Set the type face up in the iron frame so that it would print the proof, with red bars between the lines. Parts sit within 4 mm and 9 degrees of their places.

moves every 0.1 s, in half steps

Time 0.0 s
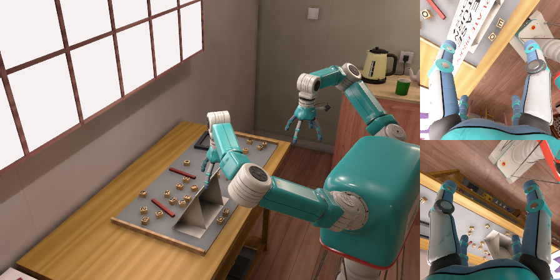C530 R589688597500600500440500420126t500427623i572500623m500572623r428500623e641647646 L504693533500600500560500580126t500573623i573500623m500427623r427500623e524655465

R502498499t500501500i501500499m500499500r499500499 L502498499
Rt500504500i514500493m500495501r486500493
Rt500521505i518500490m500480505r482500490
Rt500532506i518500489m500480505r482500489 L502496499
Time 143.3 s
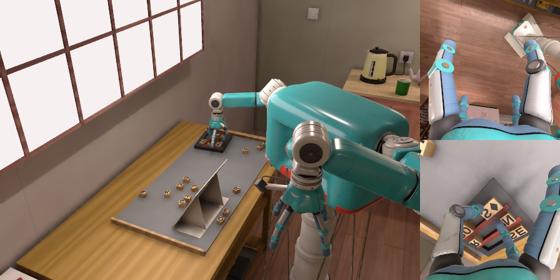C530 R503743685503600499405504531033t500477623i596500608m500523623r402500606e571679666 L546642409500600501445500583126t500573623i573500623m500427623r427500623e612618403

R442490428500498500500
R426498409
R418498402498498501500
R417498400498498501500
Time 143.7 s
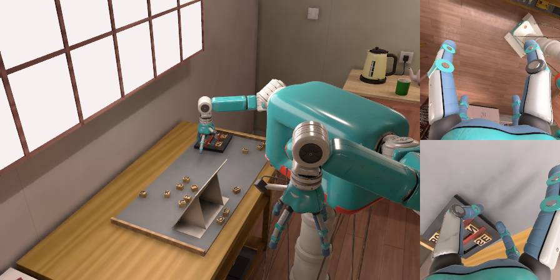C530 R488742666503600499404503529033t500477623i596500608m500523623r402500606e559683665 L546642409500600501445500583126t500573623i573500623m500427623r427500623e612618403

R417498400501498502500
R419500399501498502500
R418500397
R419498399498498501500
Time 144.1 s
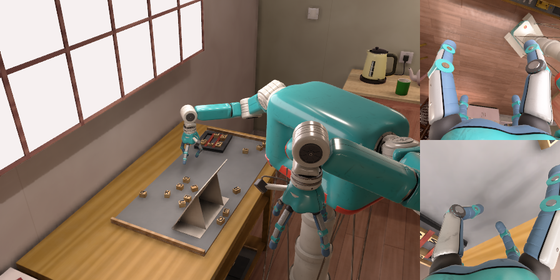C530 R469742644502600500404502528033t500477623i596500608m500523623r402500606e539689659 L546642409500600501445500583126t500573623i573500623m500427623r427500623e612618403

R417498400498496501500
R417498400
R419498399501498502500
R419498399
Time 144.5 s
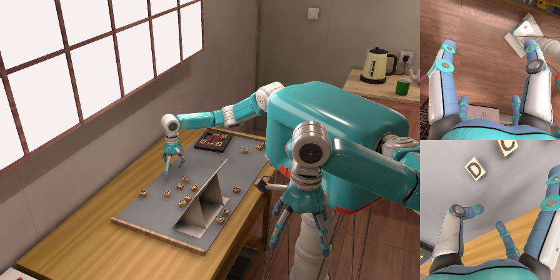C530 R451742621502600500404502526033t500477623i596500608m500523623r402500606e518693646 L546642409500600500445500583126t500573623i573500623m500427623r427500623e612618403

R419498399499496503500
R419498399
R419498399
R424498405499498503500
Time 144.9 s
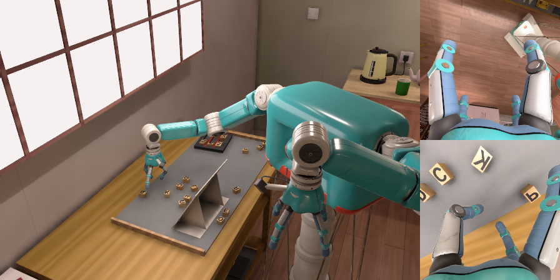C530 R433743599501600500403501525033t500477623i596500608m500523623r402500606e499692627 L546642409500600500445500583126t500573623i573500623m500427623r427500623e612618403

R434498416
R458496445501498502500
R477496471
hold
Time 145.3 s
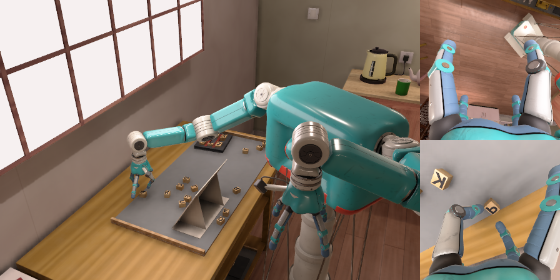C530 R422742586500600501403500523033t500477623i596500608m500523623r402500606e490689612 L546642408500600501445500583126t500573623i573500623m500427623r427500623e612618403

hold
hold
hold
hold
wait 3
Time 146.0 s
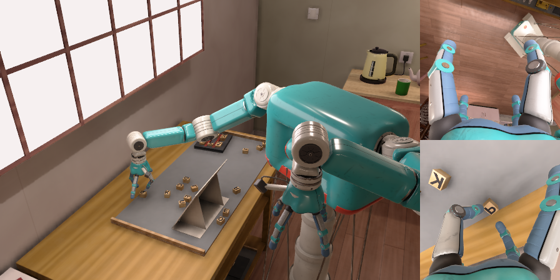C530 R422742586500600500403500523033t500477623i596500608m500523623r402500606e490689612 L546642409500600501445500583126t500573623i573500623m500427623r427500623e612618403

R501504502
R501512502
R500522500498498501500
R500526500
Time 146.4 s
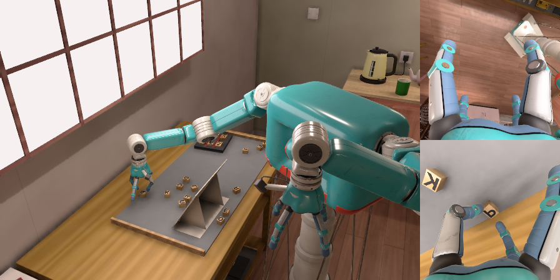C530 R422746586500600500403500523033t500477623i596500608m500523623r402500606e490689611 L546642409500600501445500583126t500573623i573500623m500427623r427500623e612618403

R500524500500498500500
R502518499
R502512499
R501506502
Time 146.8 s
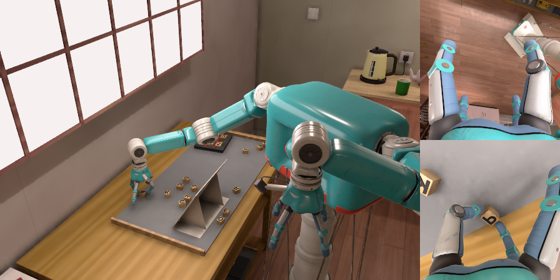C530 R422751586500600500402500522033t500477623i596500608m500523623r402500606e490690610 L546642409500600501445500583126t500573623i573500623m500427623r427500623e612618403

R501500502
hold
hold
Rt500505500m500493500
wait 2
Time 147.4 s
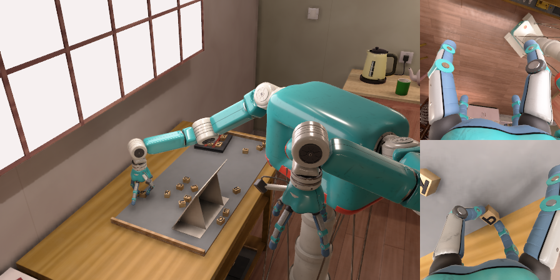C530 R422751586500600500402500522025t500481623i596500608m500519624r402500606e490690610 L546642409500600501445500583126t500573623i573500623m500427623r427500623e612618403

hold
Rt500502500m500496499
Rt500503499m500494498
Rt500504499m500493497
Rt500505498m500492496
Rt500505497m500491495
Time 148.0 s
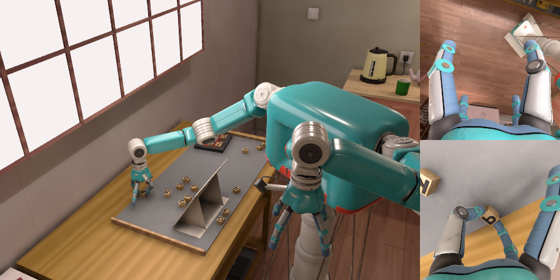C530 R422751586500600500402500522023t500481624i596500608m500517623r402500606e490690610 L546642409500600501445500583126t500573623i573500623m500427623r427500623e612618403

Rt500506496m500491495
hold
hold
R501490502
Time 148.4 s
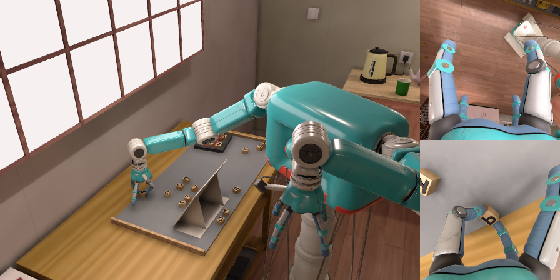C530 R422751586500600500402500522022t500481623i596500608m500517622r402500606e490690610 L546642409500600501445500583126t500573623i573500623m500427623r427500623e612618403

R501480502
R504464503
R506454508
R516462530499502498500
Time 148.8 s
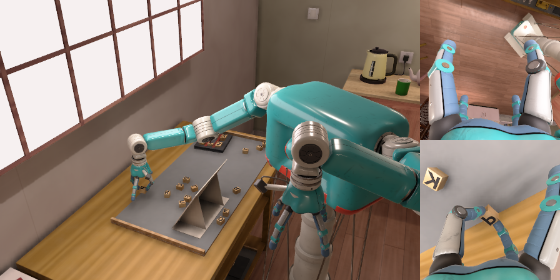C530 R422744587500600500402500522022t500481623i596500608m500517622r402500606e490689612 L546642409500600501445500583126t500573623i573500623m500427623r427500623e612618403

R530476554
R545488581499502498500
R555494602498502496500
R558498610498502496500
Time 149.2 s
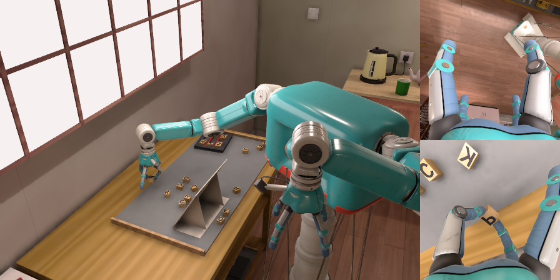C530 R431741603502600499403502524022t500481623i596500608m500517622r402500606e499691628 L546642409500600501445500583126t500573623i573500623m500427623r427500623e612618403

R559498611499502498500
R559498611499502498500
R558498610500502496500
R560498609500504496500
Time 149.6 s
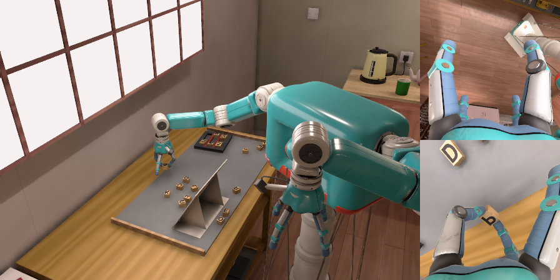C530 R444742627504600498403504525022t500481623i596500608m500517622r402500606e513690645 L546642409500600501445500583126t500573623i573500623m500427623r427500623e612618403

R561498610
R558498610499502498500
R558498610498504496500
R559498611500504496500
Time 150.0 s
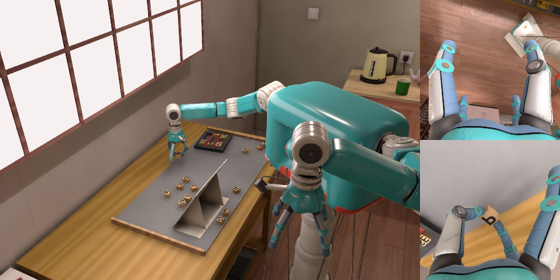C530 R457742652506600497404506528022t500481623i596500608m500517622r402500606e527685657 L546642409500600501445500583126t500573623i573500623m500427623r427500623e612618403

R559498611
R560498609501502497500
R560498609500504496500
R558498610
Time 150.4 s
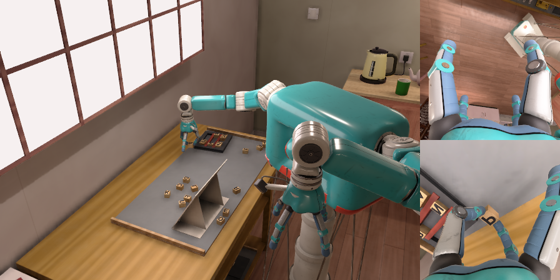C530 R470741676508600497405509530022t500481623i596500608m500517622r402500606e537680664 L546642409500600501445500583126t500573623i573500623m500427623r427500623e612618403

R558500608499502498500
R559500607498502496500
R559498607500502496500
R554498600501502497500
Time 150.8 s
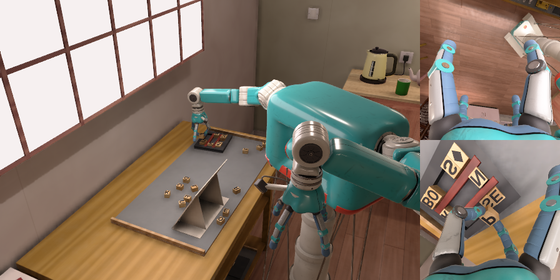C530 R483742700511599496406511531022t500481623i596500608m500517622r402500606e540675667 L546642409500600501445500583126t500573623i573500623m500427623r427500623e612618403

R546500584501502497500
R531498556
R515498528
R505498511
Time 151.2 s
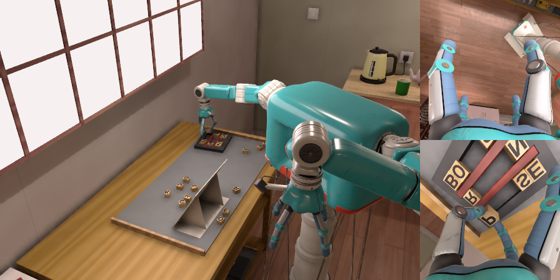C530 R491742713512599496406512532022t500481623i596500608m500517622r402500606e536673667 L546642409500600501445500583126t500573623i573500623m500427623r427500623e612618403

hold
hold
hold
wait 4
R501502502
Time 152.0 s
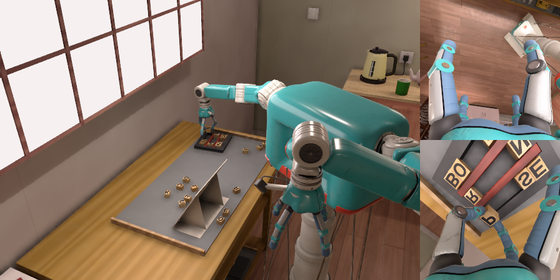C530 R491742713512599496406513532022t500481623i596500608m500517622r402500606e536673667 L546642409500600501445500583126t500573623i573500623m500427623r427500623e612618403

R499504503499500498500
R497504504498500496500
R499504503498498496500
R501510502
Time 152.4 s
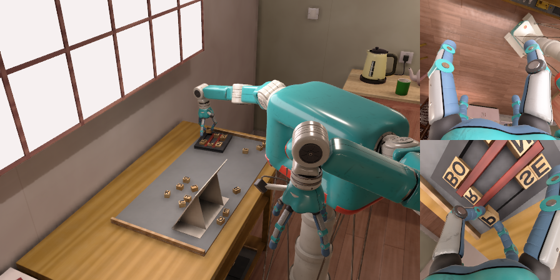C530 R490743714514599495406515531022t500481623i596500608m500517622r402500606e531673665 L546642409500600501445500583126t500573623i573500623m500427623r427500623e612618403

R501514502
R500514500
R500510500
R500506500
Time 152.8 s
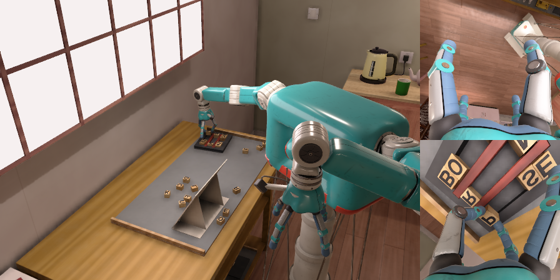C530 R490746714514599495406515531022t500481623i596500608m500517622r402500606e529674664 L546642409500600501445500583126t500573623i573500623m500427623r427500623e612618403

R501502502
R502502504502500504500
R504502503503500507500
R505502502504500509500
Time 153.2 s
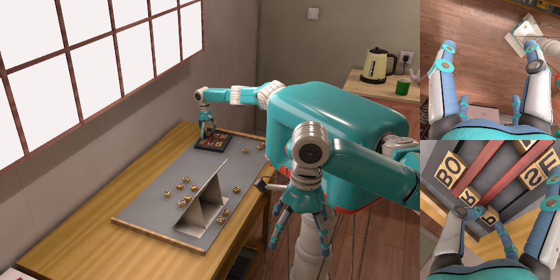C530 R491747714511599496406512531022t500481623i596500608m500517622r402500606e531675664 L546642409500600501445500583126t500573623i573500623m500427623r427500623e612618403

R505500502505500511500
R504500500503500512500
R504500498502500510500
R502498499
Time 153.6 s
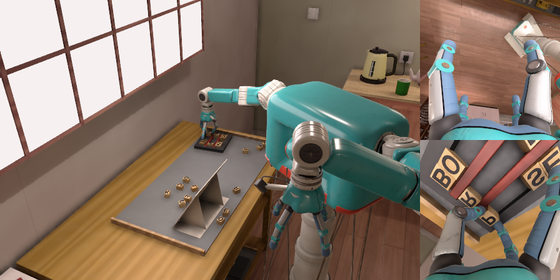C530 R491748714504600499405504531022t500481623i596500608m500517622r402500606e540676666 L546642409500600501445500583126t500573623i573500623m500427623r427500623e612618403

R501498502501500502500
hold
hold
Rt500496500m500508500
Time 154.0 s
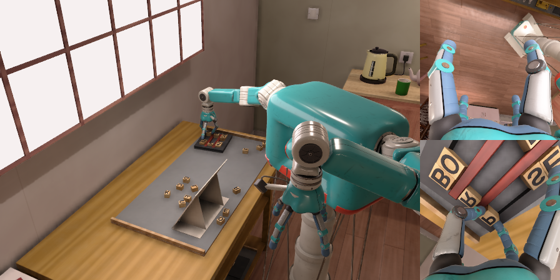C530 R491748715503600500405503531022t500481623i596500608m500517622r402500606e541676667 L546642409500600501445500583126t500573623i573500623m500427623r427500623e612618403

Rt500493500m500508499
Rt500491500m500508499
Rt500497500
Rt500501500m500501501
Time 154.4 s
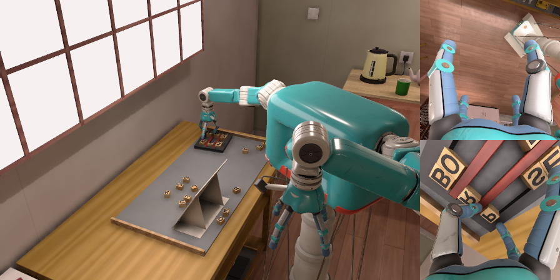C530 R491748715503600500405503531038t500473622i596500608m500525621r402500606e541676667 L546642409500600501445500583126t500573623i573500623m500427623r427500623e612618403

Rt500503501
Rm500498502
hold
Rt500501500
Rm500499500
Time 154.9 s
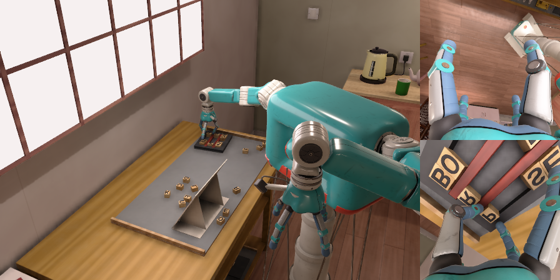C530 R491748715503600500405503531034t500476623i596500608m500523624r402500606e541676667 L546642409500600501445500583126t500573623i573500623m500427623r427500623e612618403

R502498499
hold
hold
R500488500
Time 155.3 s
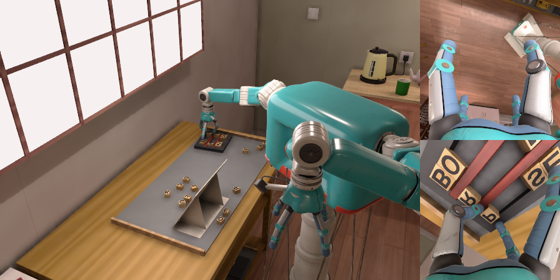C530 R491748714503600500405503531033t500477623i596500608m500523623r402500606e541676667 L546642409500600501445500583126t500573623i573500623m500427623r427500623e612618403

R499482498
R498482490500498500500
R497488475498496501500
R493492439497488499500
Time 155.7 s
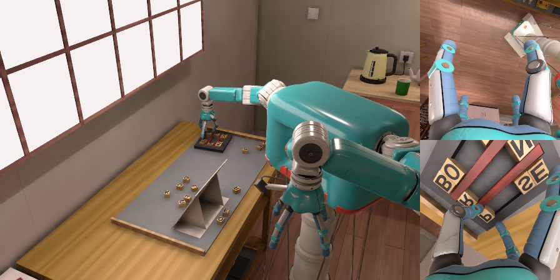C530 R490745710503600499404503529033t500477623i596500608m500523623r402500606e544675668 L546642409500600501445500583126t500573623i573500623m500427623r427500623e612618403

R488492404497482499500
R485492383496478500500
R482492373496476500500
R482492369496474500500
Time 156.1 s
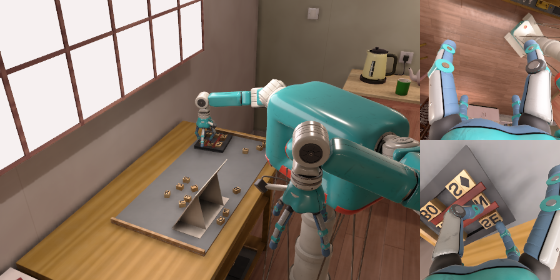C530 R487744684504600498401504512033t500477623i596500608m500523623r402500606e554678668 L546642409500600501445500583126t500573623i573500623m500427623r427500623e612618403

R482492369494474501500
R482492369494474501500
R480492368494474501500
R480492368494476501500
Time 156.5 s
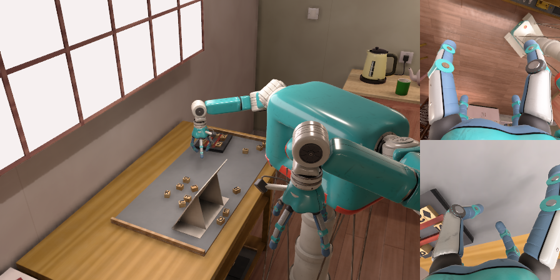C530 R483742655504600495400504492033t500477623i596500608m500523623r402500606e553682666 L546642409500600501445500583126t500573623i573500623m500427623r427500623e612618403

R480492368494476501500
R482492369494474501500
R482492369496474500500
R481492372496474500500
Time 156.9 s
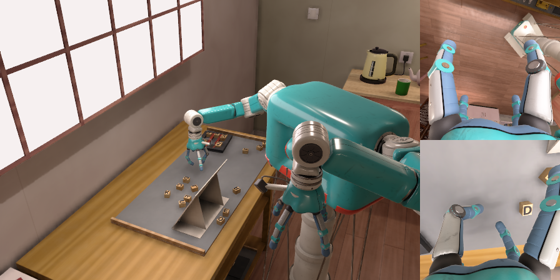C530 R479741625505600492404503473033t500477623i596500608m500523623r402500606e543687662 L546642409500600501445500583126t500573623i573500623m500427623r427500623e612618403

R481492372494476501500
R483492380494478501500
R485492394495480503500
R491494429496486502500
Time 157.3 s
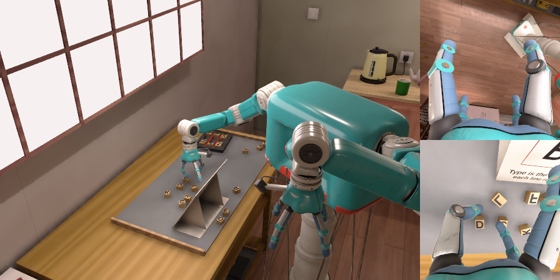C530 R475740600505599490410500457033t500477623i596500608m500523623r402500606e529692653 L546642409500600501445500583126t500573623i573500623m500427623r427500623e612618403

R497496461497492499500
hold
R501498497
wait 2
Ri495500504
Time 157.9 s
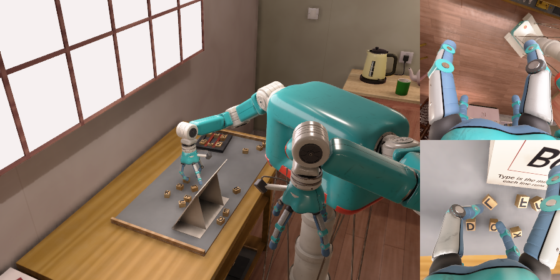C530 R475740597506599489410501456033t500477623i596500608m500523623r402500606e526694651 L546642409500600501445500583126t500573623i573500623m500427623r427500623e612618403

Ri486500511
Ri483500512
Ri482500511
Ri481500509
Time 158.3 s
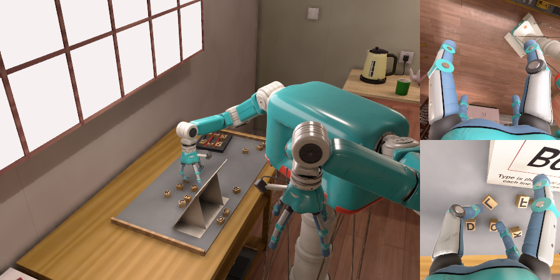C530 R475740597506599489410501456033t500477623i581500619m500523623r402500606e526694651 L546642409500600501445500583126t500573623i573500623m500427623r427500623e612618403

Ri481500508
Ri480500506
Ri480500505
Ri480500503
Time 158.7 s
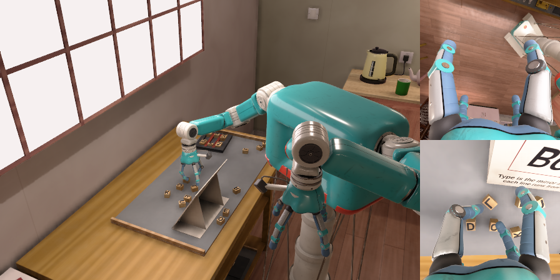C530 R475740597506599489410501456033t500477623i558500628m500523623r402500606e526694651 L546642409500600501445500583126t500573623i573500623m500427623r427500623e612618403

Ri480500501
Ri482500500
Ri486500499
Ri490500498
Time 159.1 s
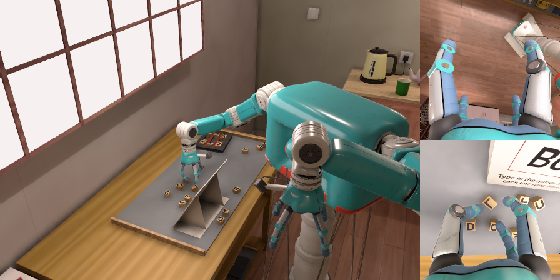C530 R475740597506599489410501456033t500477623i536500629m500523623r402500606e526694651 L546642409500600501445500583126t500573623i573500623m500427623r427500623e612618403

R502506499i493500498
R505516496i494500498
R510530493499500503500i494500497
R510538493i495500497
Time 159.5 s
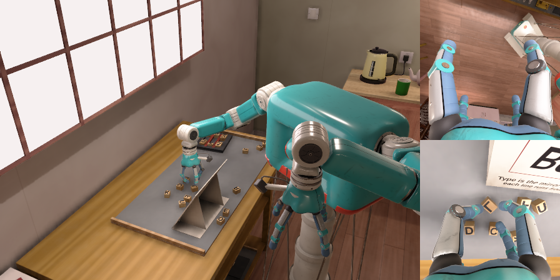C530 R475743597506599489410500456033t500477623i528500627m500523623r402500606e528695650 L546642409500600501445500583126t500573623i573500623m500427623r427500623e612618403

R508536494i496500497
R505528497
R503516501
R500508500
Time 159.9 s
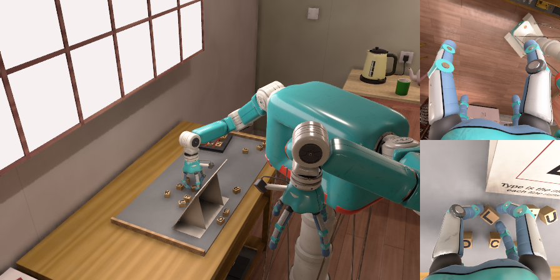C530 R477750596505599489410499456033t500477623i523500623m500523623r402500606e529697649 L546642409500600501445500583126t500573623i573500623m500427623r427500623e612618403

R500502500
hold
hold
Rt500505500m500493500
hold
